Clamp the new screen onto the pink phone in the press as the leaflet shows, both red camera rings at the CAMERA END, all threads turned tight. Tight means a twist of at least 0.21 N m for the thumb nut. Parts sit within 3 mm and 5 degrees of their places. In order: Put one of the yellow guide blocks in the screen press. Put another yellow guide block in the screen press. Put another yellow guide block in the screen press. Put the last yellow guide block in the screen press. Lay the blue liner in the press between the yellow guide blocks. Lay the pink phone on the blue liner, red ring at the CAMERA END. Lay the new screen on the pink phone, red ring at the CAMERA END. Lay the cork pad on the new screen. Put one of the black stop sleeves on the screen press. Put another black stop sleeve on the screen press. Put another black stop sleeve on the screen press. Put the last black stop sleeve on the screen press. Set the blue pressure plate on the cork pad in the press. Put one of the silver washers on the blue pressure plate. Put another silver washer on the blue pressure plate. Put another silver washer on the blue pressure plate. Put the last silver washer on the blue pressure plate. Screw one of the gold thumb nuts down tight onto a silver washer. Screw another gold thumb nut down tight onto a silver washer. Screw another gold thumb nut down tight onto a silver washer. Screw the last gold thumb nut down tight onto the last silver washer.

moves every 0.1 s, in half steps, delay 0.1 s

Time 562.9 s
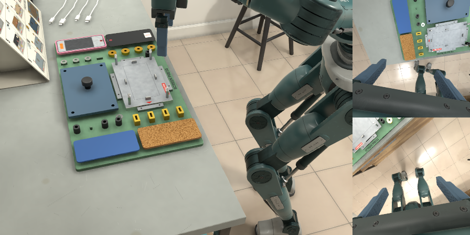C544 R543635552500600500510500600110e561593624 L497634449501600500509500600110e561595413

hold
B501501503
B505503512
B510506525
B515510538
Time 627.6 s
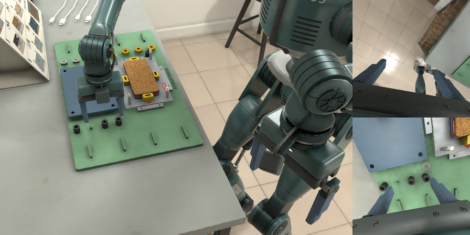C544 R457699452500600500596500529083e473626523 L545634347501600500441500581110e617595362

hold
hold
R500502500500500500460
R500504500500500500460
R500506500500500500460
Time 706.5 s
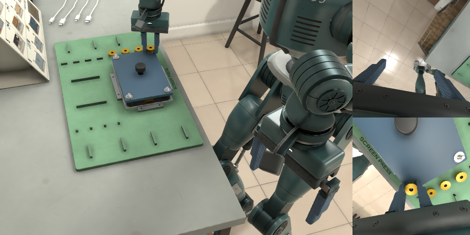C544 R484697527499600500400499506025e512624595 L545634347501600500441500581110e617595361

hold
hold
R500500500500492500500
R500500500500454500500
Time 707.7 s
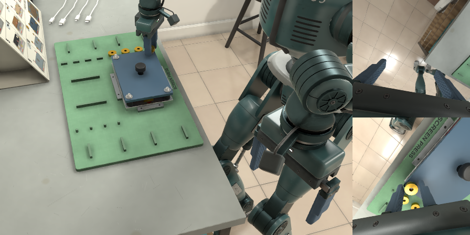C544 R484696527499600500485500401034e512624595 L545634347501600500441500581110e617595361

R500500500500384500500
R500500500500382500500
R500500500500384500500e502504499
R500500500500384500500
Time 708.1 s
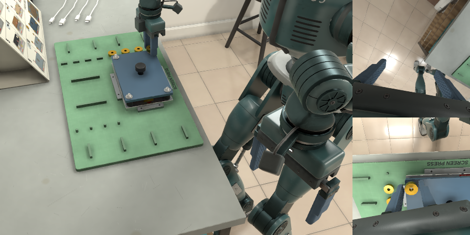C544 R484696527499600501556501417034e511623595 L545634347501600500441500581110e617595361

R500500500500382500500
R500500500500384500500
R500500500500384500500
R500500500500384500500
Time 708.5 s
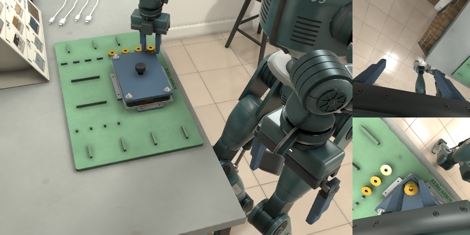C544 R484696527499600501599501487034e511623595 L545634347501600500441500581110e617595361

R500500500500382500500e502502499
R500500500500382500500
R500500500500384500500
R500500500500384500500
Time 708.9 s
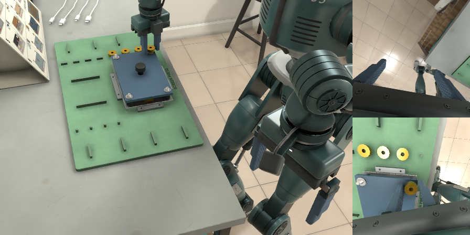C544 R484696527499600501575501566034e511623595 L545634347501600500441500581110e617595361

R500500500500384500500
R500500500500384500500e501502498
R500500500501382498500
R500500500500382500500
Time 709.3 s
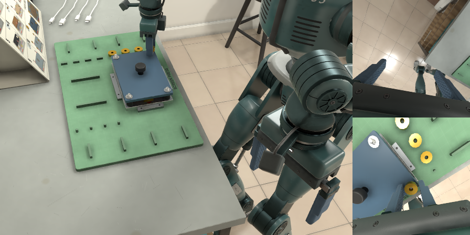C544 R484696527499600500502500600034e511622595 L545634347501600500441500581110e617595361

R500500500500392500500
R500500500500430500500
R500500500502472501500
hold
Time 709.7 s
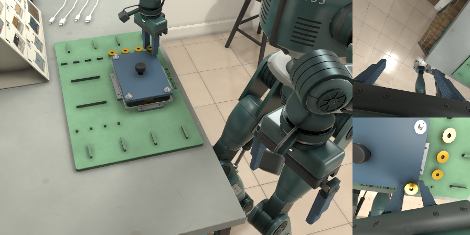C544 R484696527499600500434499575034e511622595 L545634347501600500441500581110e617595361

R500500500500500500500
hold
hold
R500500500500500500466
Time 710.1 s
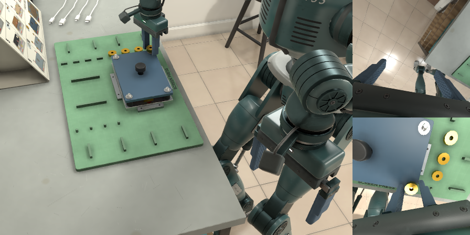C544 R484696527499600501434499575034e511622595 L545634347501600500441500581110e617595361

hold
hold
R500500500
R500500500500508500500
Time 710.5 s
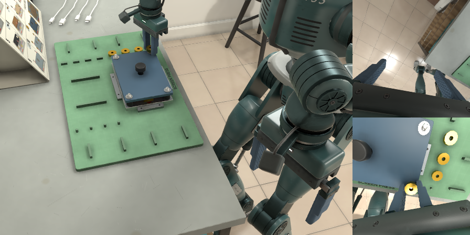C544 R484696527499600501434499575025e511622595 L545634347501600500441500581110e617595361

R500500500500548500500e502506501 Le501500498
R500500500500590500500
R500500500500612500500
R500500500500616500500
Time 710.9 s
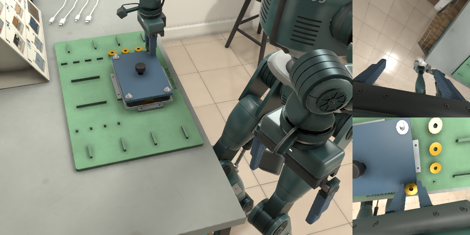C544 R484696527499600501471499596025e511623595 L545634347501600500441500581110e617595361

R500500500500616500500
R500500500500618500500e502504499
R500500500500616500500
R499500502500616500500
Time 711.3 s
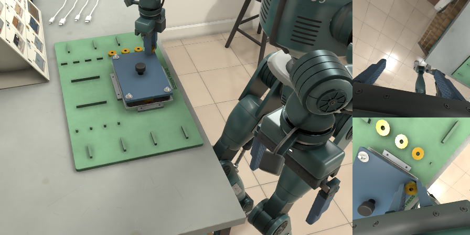C544 R484696527499600501553500585025e511622595 L545634347501600500441500581110e617595361

R499500502500616500500
R499500502500618500500
R500500500500616500500e504506501
R500500500500618500500 Le501492502
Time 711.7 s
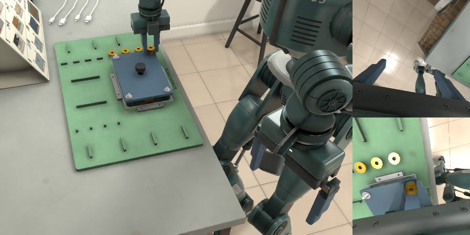C544 R484696527499600500598501517025e511622595 L545634347501600500441500581110e617595361

R499500502500618500500
R499500502500618500500e504504499
R499500502500618500500
R500500500500618500500
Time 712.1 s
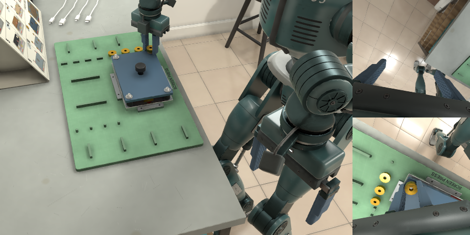C544 R484696527499600500578501438025e511623595 L545634347501600500441500581110e617594362

R500500500500616500500
R500500500500616500500
R500500500500616500500
R500500500500616500500e502506501
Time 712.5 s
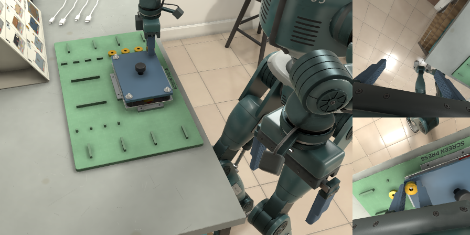C544 R484696527499600500495500400025e511623595 L545634347501600500441500581110e617595362

R500500500500618500500
R500500500500618500500
R500500500500618500500
R500500500500618500500
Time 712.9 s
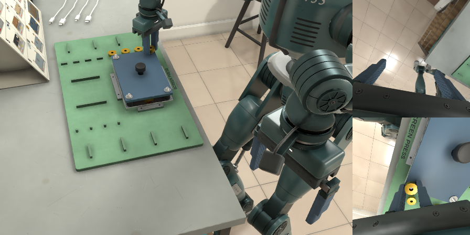C544 R484696527499600500429500430025e512624595 L545634347501600500441500581110e617595362

R500500500500616500500e502506501 Le501500498
R500500500500608500500
R500500500500570500500
hold
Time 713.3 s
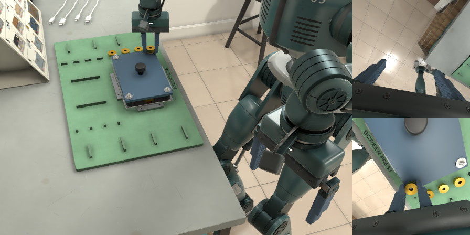C544 R484697527499600501400499501025e512624595 L545634347501600500441500581110e617595361

R500500500500504500500
hold
R500500500500500500510
R500500500500500500509
hold
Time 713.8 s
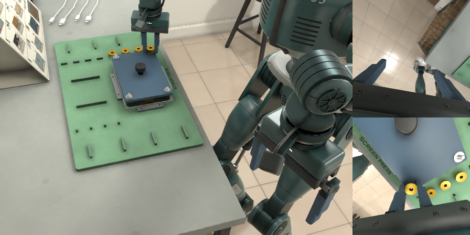C544 R484696527499600501400499506033e512624595 L545634347501600500441500581110e617595361

hold
R500500500500492500500
R500500500500454500500
R500500500500410500500
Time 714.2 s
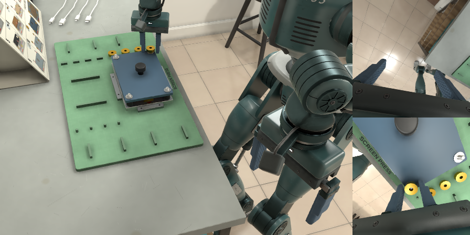C544 R484696527499600501400499504034e512624595 L545634347501600500441500581110e617595361

R500500500500388500500
R500498500500384500500
R500498500500384500500e502502499
R500498500500382500500
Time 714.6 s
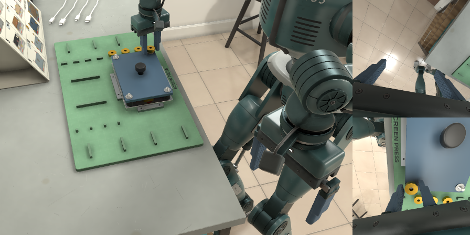C544 R484696527499600500422500437034e512623595 L545634347501600500441500581110e617595361

R500500500500382500500
R500500500500384500500
R500500500500384500500e502502499
R500500500500382500500
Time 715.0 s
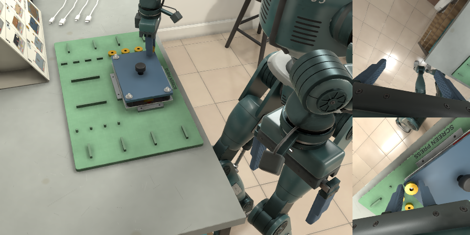C544 R484696527499600500506500400034e512623595 L545634347501600500441500581110e617595361

R500500500500382500500
R500500500500382500500
R500500500500382500500
R500500500500384500500e504502501
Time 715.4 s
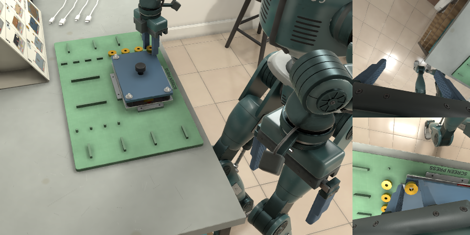C544 R484696527499600501579501439034e511623595 L545634347501600500441500581110e617595361

R500500500500384500500
R500500500500384500500
R500500500500382500500
R500500500500384500500
